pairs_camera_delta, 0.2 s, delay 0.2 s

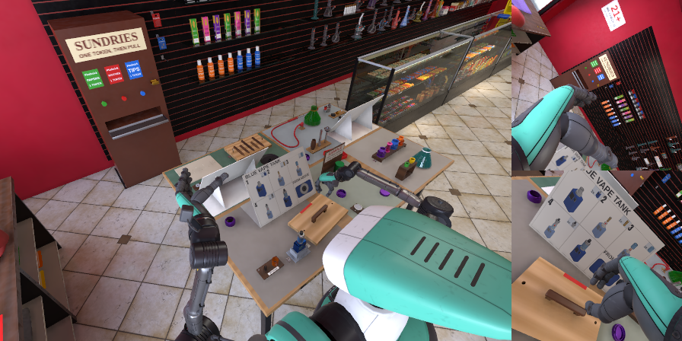R 337 107 1313, 2 77 64, -71 -44 55, 29, tips 15 25 124, 24 68 126, 6 69 125, -10 40 65, -22 39 59. L -133 12 683, 32 -72 62, 92 7 -38, 96, tips 15 12 123, 21 -106 124, 4 -106 125, -13 -107 122, -28 -104 102. Base. Camera 1136, -2 -76 -65

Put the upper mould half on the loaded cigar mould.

R: position x=+2 y=+65 z=+55 rotation rx=+0.2 ry=+0.0 rz=+0.2 grip=-1 thumb thumb_x=+0 thumb_y=+1 thumb_z=+0 index index_x=+0 index_y=+1 index_z=+0 ring ring_x=+0 ring_y=+0 ring_z=+0 little little_x=+1 little_y=+0 little_z=+1 | L: position x=+0 y=+0 z=+0 | base forward=+0 left=+0 turn_left=+0.0
